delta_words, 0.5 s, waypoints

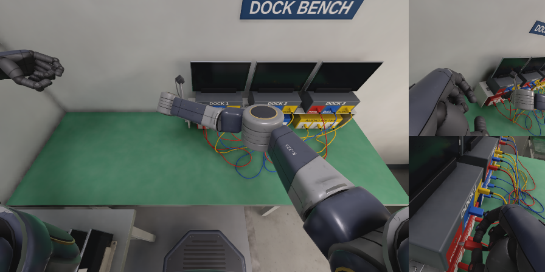R 0 550 517, 1 86 51, 100 0 -2, 1, tips 15 35 106, 21 57 109, 7 45 62, -10 43 55, -22 42 51. L -383 268 372, 82 56 -16, -19 0 -98, 12, tips 18 -28 107, 17 -66 108, 6 -43 74, -10 -40 66, -21 -39 59. Base. Head 0 54. Camera 1495, 0 81 59, 100 0 0

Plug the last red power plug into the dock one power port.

R away 10 tipaway 1 cw 1 close 1t502514493i501484490m500499501r500500500l500500500 L right 0 open 1t500500501i500500500m500500500r500500500l500500499 B500500500 E499499
